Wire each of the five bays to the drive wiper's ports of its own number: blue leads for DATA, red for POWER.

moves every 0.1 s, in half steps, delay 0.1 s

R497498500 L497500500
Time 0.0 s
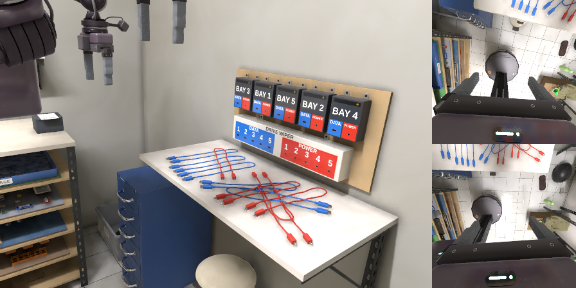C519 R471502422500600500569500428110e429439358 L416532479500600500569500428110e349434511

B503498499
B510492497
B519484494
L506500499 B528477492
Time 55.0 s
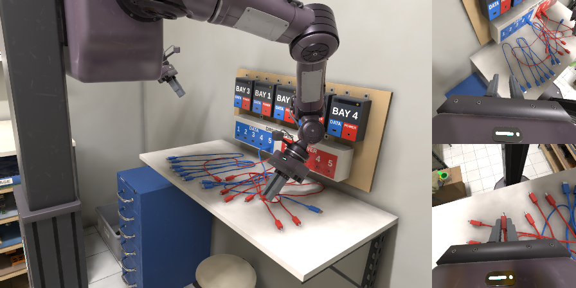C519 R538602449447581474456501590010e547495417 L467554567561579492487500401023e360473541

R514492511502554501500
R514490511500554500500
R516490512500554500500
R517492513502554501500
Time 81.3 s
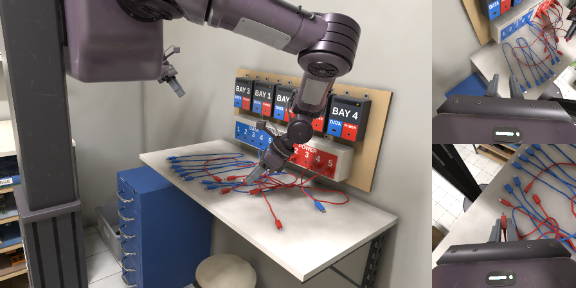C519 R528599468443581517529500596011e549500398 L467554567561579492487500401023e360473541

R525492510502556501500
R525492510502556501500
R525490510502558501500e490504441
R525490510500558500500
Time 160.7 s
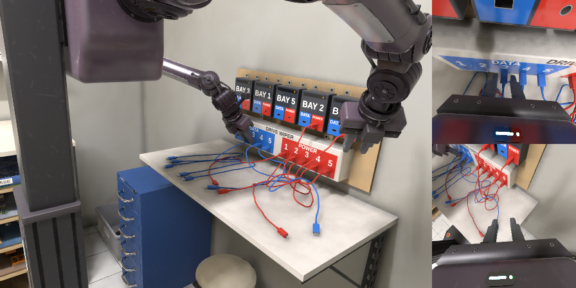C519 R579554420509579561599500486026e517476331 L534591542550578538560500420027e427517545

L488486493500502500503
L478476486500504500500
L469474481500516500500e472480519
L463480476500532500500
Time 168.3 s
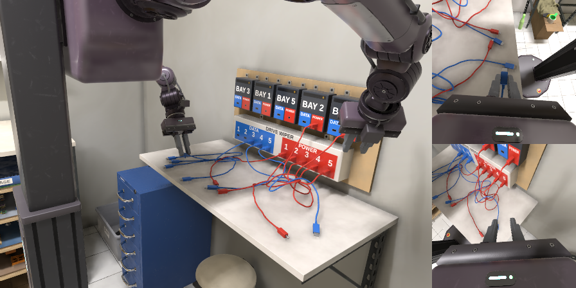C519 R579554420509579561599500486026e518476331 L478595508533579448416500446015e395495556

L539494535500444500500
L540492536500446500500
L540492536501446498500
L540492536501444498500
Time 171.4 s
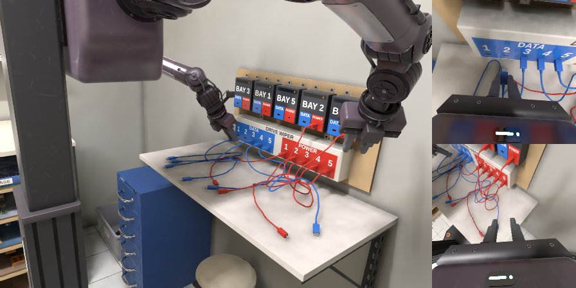C519 R579554420509579561599500486026e518476331 L520591545548580536560500420015e417511551

L519496518
L513498513
L510498510
L510500510
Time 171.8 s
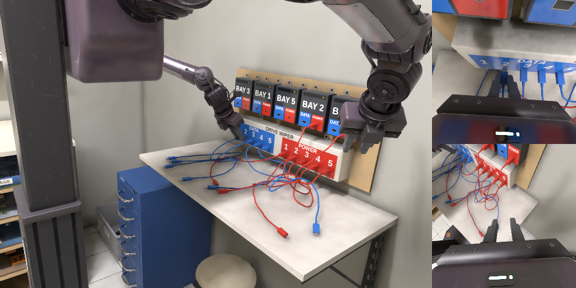C519 R579554420509579561599500486026e517476331 L526591550547580536560500420015e421512550

L513500513
L515500514
L517502518e518496499
L512502514
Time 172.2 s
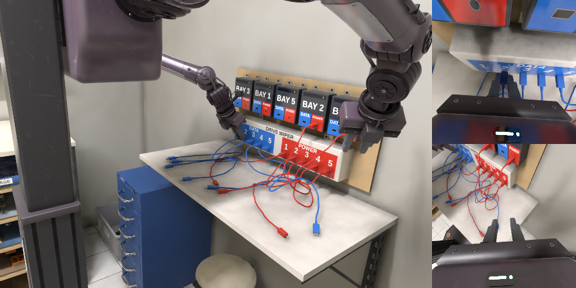C519 R579554420509579561599500486026e518476331 L528590551547581536560500420015e423512549

R500500503
hold
hold
L513502515
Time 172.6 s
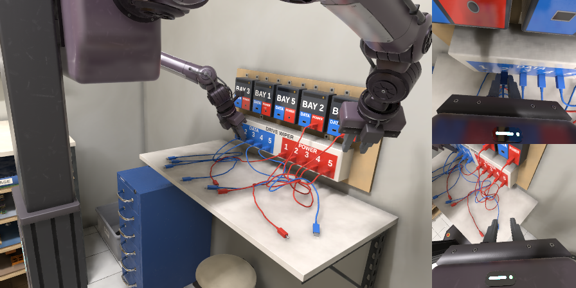C519 R579554420509579561599500486026e518477331 L528591551547581536560500420015e424511549

L517502518
hold
L515500517
L507500511
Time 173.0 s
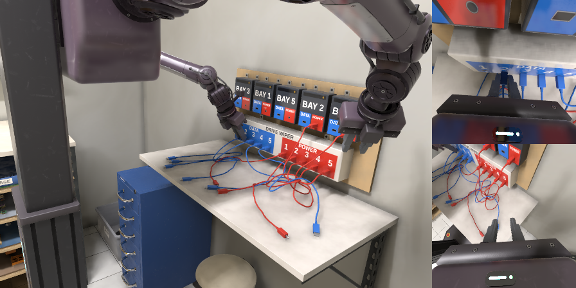C519 R579554420509579561599500486026e518477331 L528591551546581536560501420015e425512549

L498498503
L494498501
L494498498
L494498498
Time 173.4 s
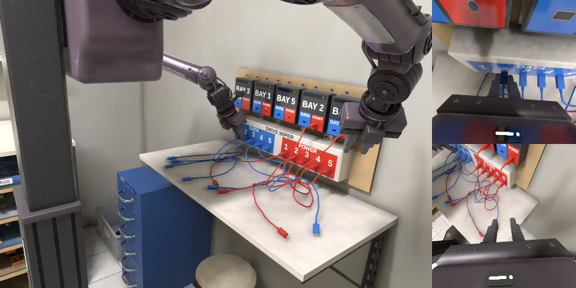C519 R580554421508579561599500486026e518477331 L528591551547581536560500420015e423512550

hold
hold
hold
L493498499500500500512
hold
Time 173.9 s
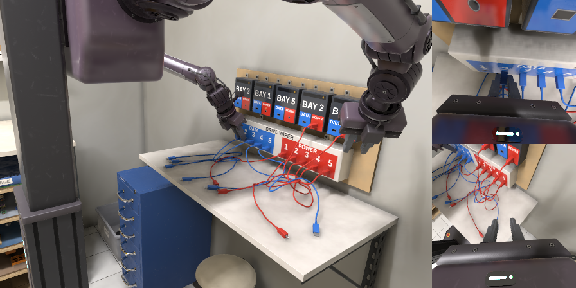C519 R579554420509579561599500486026e517477331 L528591551548580536560500420015e423512550

hold
hold
hold
hold
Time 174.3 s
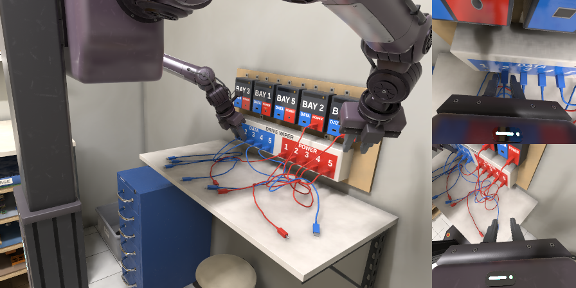C519 R579554420509579561599500486026e517476331 L528590551548580536560500420027e422511550

hold
L498498499
hold
hold
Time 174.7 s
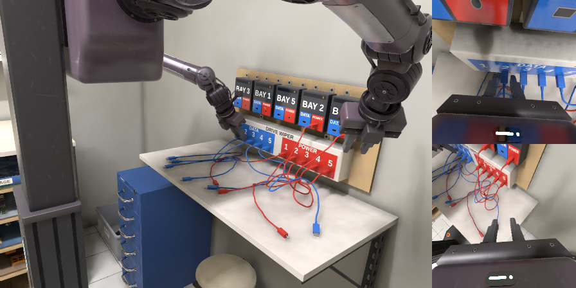C519 R579554420509579561599500486026e517477331 L528590551547580536560500420027e422511550

hold
L491488495500500500503
L482478491500504500500
L471474488500516500500
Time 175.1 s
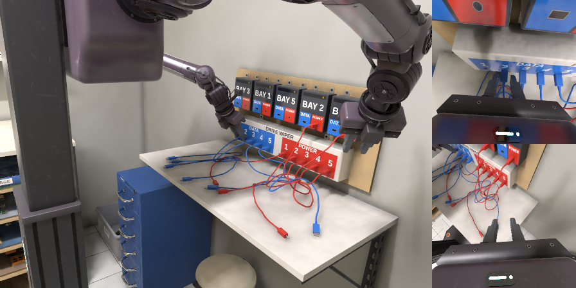C519 R579554420509579561599500486026e517477331 L527589550548580536560500420027e422511550

L463476486500528500500
L459488488500540500500
L459502494498552499500e445464516
L461508495498556499500
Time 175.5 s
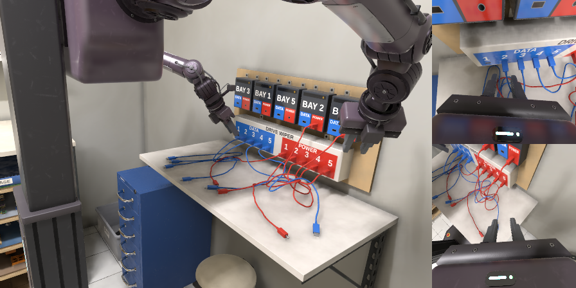C519 R579554420509579561599500486026e517477331 L519585547555580523538500408030e411506553

L462508496501556498500
L462510496501558498500
L460510497500558500500
L461510495500556500500
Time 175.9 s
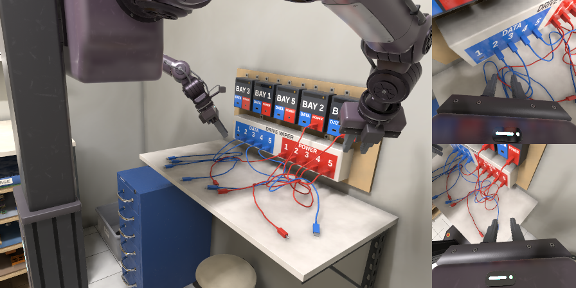C519 R579554420509579561599500486026e518476331 L511588547560580498495501400030e401500555

L461508495498556499500
L461508495497558500500
L461510495500558500500e522486507
L462510493500556500500
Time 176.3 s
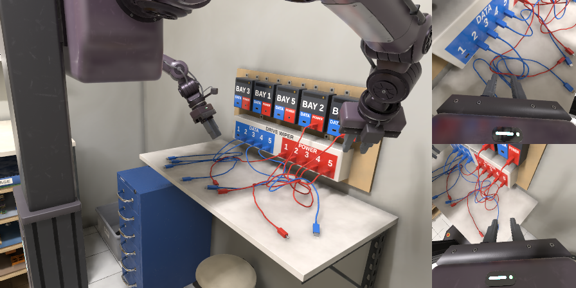C519 R579554420509579561599500486026e518476331 L503590546555580475458500409030e399497556

L462508496500556500500
L462508493500558500500
L462508493500558500500
L462510493500556500500
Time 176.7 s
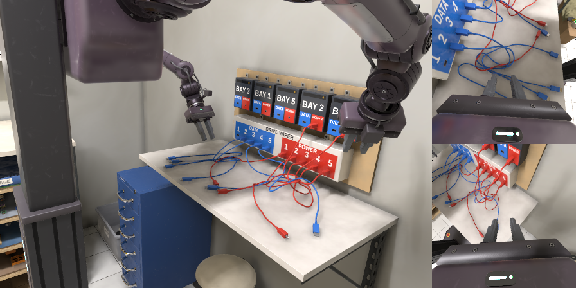C519 R579554420509579561599500486026e518476331 L494592545537580452420500440030e406495557

L461510495500556500500
L461510495500558500500
L461508495502558501500
L462508493502558501500
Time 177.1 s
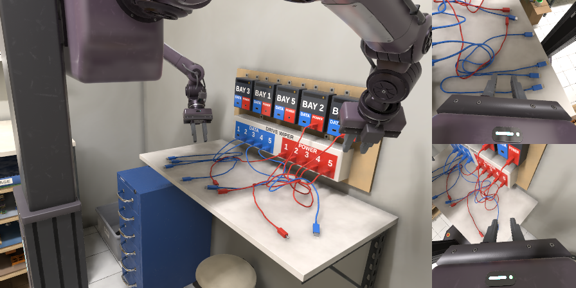C519 R579554420509579561599500486026e517476331 L486595544513580441402500479030e420493557

L461508495500558500500
L461510495500556500500
L461510495500556500500
L461510495500558500500e564506469
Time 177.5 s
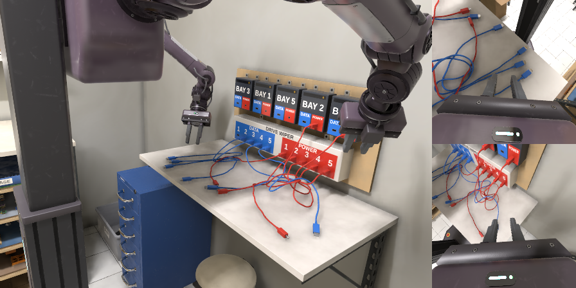C519 R579554420509579561599500486026e517476331 L478597543487580441402500522030e435490553

L459508494500558500500e555508472
L458510493500558500500
L461510495500556500500
L462508496500554500500
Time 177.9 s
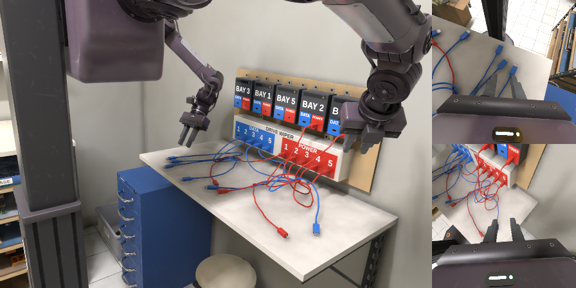C519 R579554420509579561599500486026e517476331 L470599542463580452421500562030e446490548

L464508495500550500500e522500484
L472506496500536500500e513504490
L481504498500522500500
L490500500500512500500
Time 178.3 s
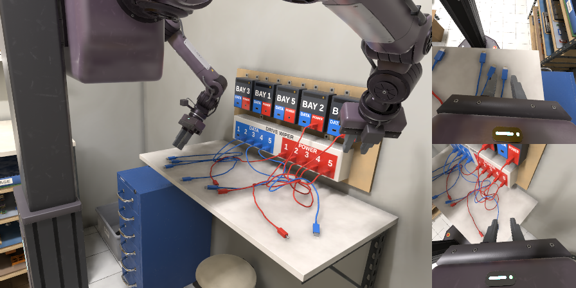C519 R579554420509579561599500486026e517476331 L464601541449580467445500584030e451489546

L494500498500506500500
L496500499
hold
hold
L494508498
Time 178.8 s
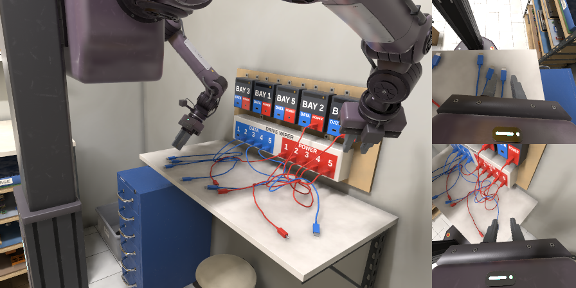C519 R579554420509579561599500486026e517477331 L463601541448580469449500586030e451489545

L491518495500498500500
L486532492
L485540491499500502500
L485536493e507542485
